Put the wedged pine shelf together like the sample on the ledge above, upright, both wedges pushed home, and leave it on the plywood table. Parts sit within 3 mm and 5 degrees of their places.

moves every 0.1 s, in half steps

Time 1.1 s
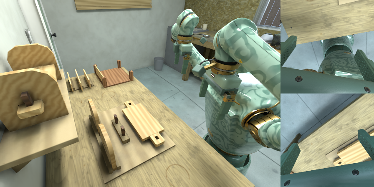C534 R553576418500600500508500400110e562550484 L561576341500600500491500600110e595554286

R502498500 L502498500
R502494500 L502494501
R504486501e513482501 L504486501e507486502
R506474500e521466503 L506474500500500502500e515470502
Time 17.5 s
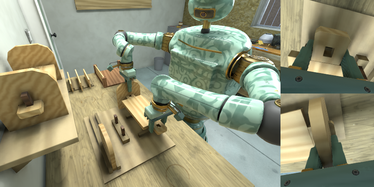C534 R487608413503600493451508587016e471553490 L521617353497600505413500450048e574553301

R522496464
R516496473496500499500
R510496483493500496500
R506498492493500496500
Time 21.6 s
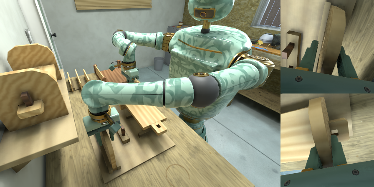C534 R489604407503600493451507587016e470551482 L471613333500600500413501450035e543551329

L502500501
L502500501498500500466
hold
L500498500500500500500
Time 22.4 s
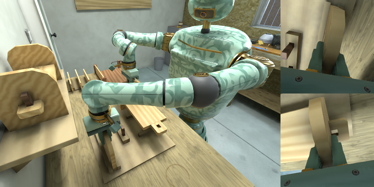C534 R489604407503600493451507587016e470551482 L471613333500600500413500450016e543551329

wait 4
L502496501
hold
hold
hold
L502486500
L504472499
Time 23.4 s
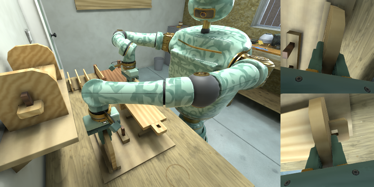C534 R489604407503600494451507587016e470551482 L471611333500600500413500450016e543551328

L506450499500498500500
L513440493500494500500
L539456468503482497500
L570484441504468493500
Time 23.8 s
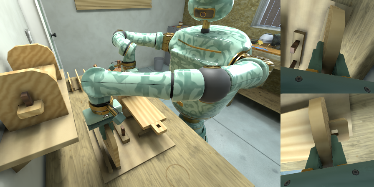C534 R489604408503600493451507587016e470551482 L476602329501600501418502443016e546545325

L590502424508456492500
L597508424508448492500
L604508445510436491500
L608508471510426491500
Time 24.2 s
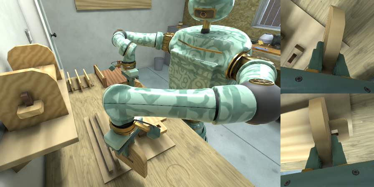C534 R489604407503600493451507587016e470551482 L497604316505599509448510415016e563545308

L605508501511420493500
L598506523511416495500
L589504542510416498500
L585506551510418500500
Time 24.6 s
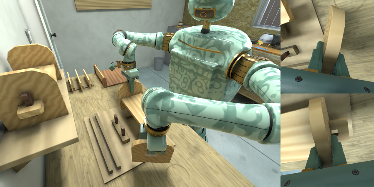C534 R489604407503600493451507587016e470551482 L516605322498599517504517402016e585549297

L577504553510424500500
L567504547508432500500
L547502534506450500500
L530502521504470501500
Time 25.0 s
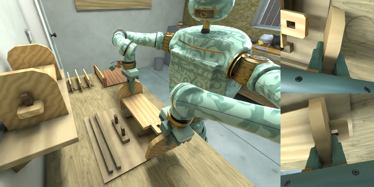C534 R490604407503600493451507587016e470551482 L528606330490598519544522413016e600554293

L515500511502484500500
L505500505502494500500
hold
hold
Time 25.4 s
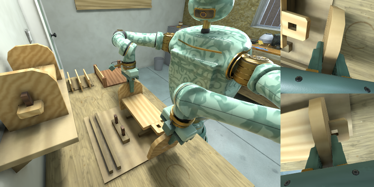C534 R489604407503600493451507587016e470551482 L529607331489597520548522415016e602555293

L503496514
L507494527
L505494536
L499492537
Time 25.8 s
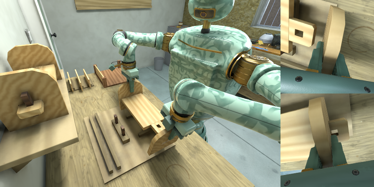C534 R489604407503600493451507587016e470551482 L529606336489597519548522415016e600555293

L497492530
L496490517
L497488511
L496488509
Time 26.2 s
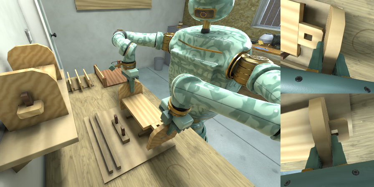C534 R489604407503600494451507587016e470551482 L528604340489597520548522415016e597554294

L496490507498500499500
L498492507
L498492509493500498500
L496494509488500495500
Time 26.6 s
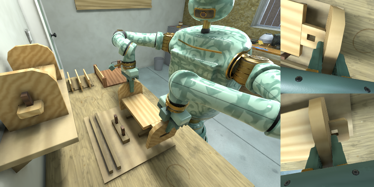C534 R489604407503600493451508587016e470552482 L528603342491598516549518415016e594553294

L496494509486500493500
L495496512484500494500
L495496514485502491500
L494496516486502493500
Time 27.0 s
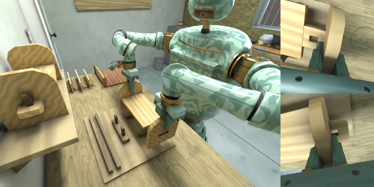C534 R489604407503600493451508587016e470552482 L526603344498600505549506413016e586549296

L489498523490500494500
L485498532493500496500
L481498540
L479498540498500500500
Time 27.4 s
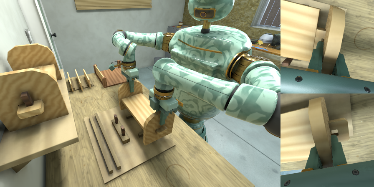C534 R489604407503600493451508587016e470552482 L523603349501600500549500413016e576547300

L483498533
L489498523
L495498514500500500500
hold
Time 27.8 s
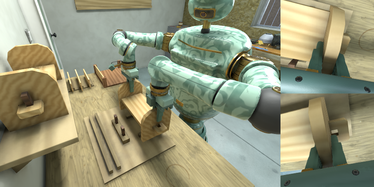C534 R489604408503600494451506587016e470551482 L520603354501600498549498413016e570547303

hold
hold
R503504497498500500500 L500506502
R503512497500500500500 L500516502
R503522497504500501500 L502526501503502503500
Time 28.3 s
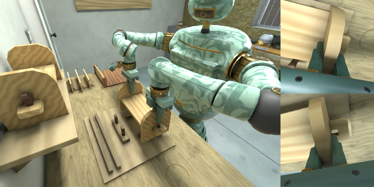C534 R489606408502600495451505587016e470552481 L520605354501600499549498413016e570548303

R503528497505500503500 L502530501
R503526497505500503500 L502528500
R504520499 L502524500
R502516501 L502518501
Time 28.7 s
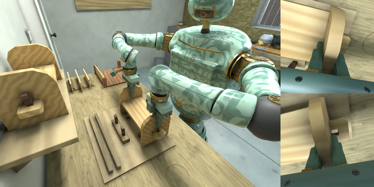C534 R490611407500600499451501587016e470554478 L520611354500600499549499413016e570552303

R502512501 L502512501
L502506501
L500502500500500500540
R500502500 L500502500500500500540
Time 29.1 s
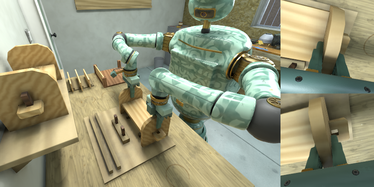C534 R490613407499600499451501587016e470554478 L521613354500600499549500413016e570553303

L500500500500500502536
hold
L500498500500500500500
L500486500
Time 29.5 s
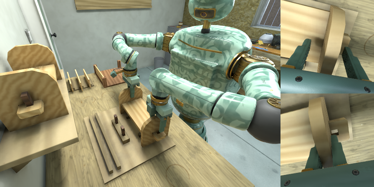C534 R490613407499600499451501587016e470554478 L521613354499600500549500413060e571553302

L500468500
L500440500
L496420501500504500500
L472422505501526498500
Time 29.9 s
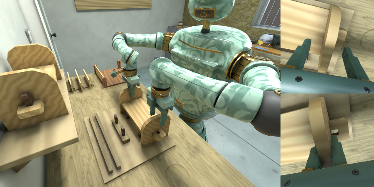C534 R490613407500600499451501587016e470554478 L520602354499600500548500412060e571547303

L445442510502552493500
L423472513502572491500
L411496514500582492500
L408512512500588492500
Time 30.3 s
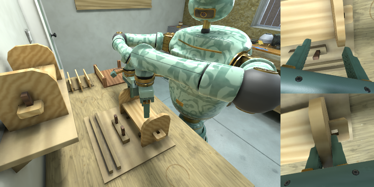C534 R490613407500600498451501587016e470554478 L506594356505600500504500400060e560539312

L412524512498590490495
L426542508496592491500
L438558507494590493496
L451568504495582495500
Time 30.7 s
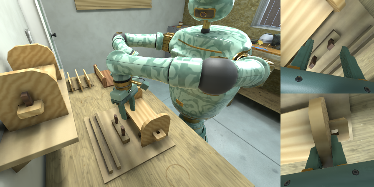C534 R490613407500600498451501587016e470554478 L490602358511599493442501418051e546539327

L461570501495574497500
L475558500496556499500
L484538500496536499500
L492518500498518500500
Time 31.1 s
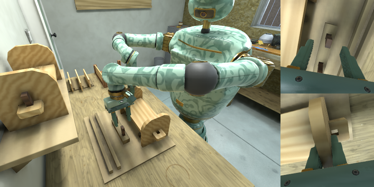C534 R490613407500600498451501587016e470554478 L484614358509599486414501448051e541545333

hold
hold
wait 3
L500500500
hold
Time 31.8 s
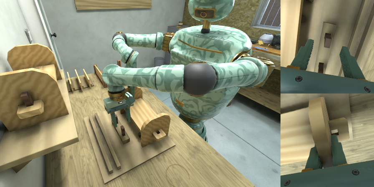C534 R490613407500600498451501587016e470554478 L483615358508599486413500451051e541545333

hold
L500512500498500500493
L500524498498498499482
L500536498
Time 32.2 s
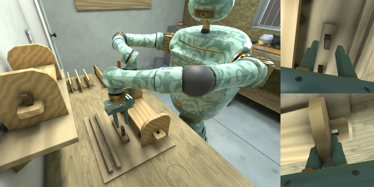C534 R490613407500600498451501587016e470554478 L483618357509598485413500450033e540546333

L500540498500500500497
L502536500
L502522500
L500510500
